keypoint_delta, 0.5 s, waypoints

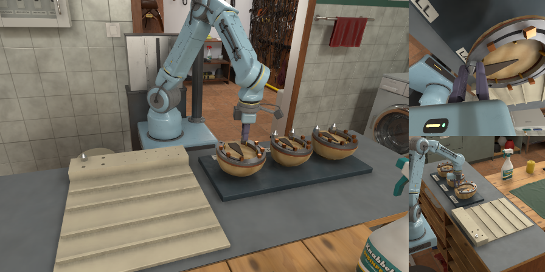R 143 368 771, 0 100 2, 2 2 -100, 17. Base. Camera 486, 1 44 90, 100 -3 0

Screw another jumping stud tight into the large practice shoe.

R497505500506501483494500518 B500500500
